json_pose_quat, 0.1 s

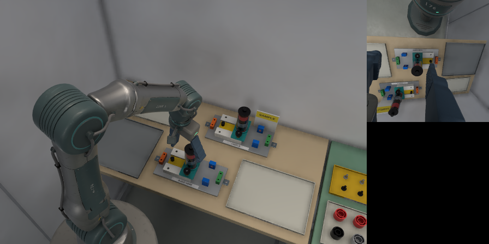R 387 -20 274, 0 15 -99, 7 99 15, 90. Base. Camera -148 -421 1261, 50 35 -79, 55 -84 -2
{"arm": {"position": [0.387, -0.020, 0.274], "rotation": [0.002, -0.034, -0.997, -0.073], "gripper": 0.090}, "base": [0.000, 0.000, 0.000]}

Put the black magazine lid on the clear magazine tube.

{"done": true}
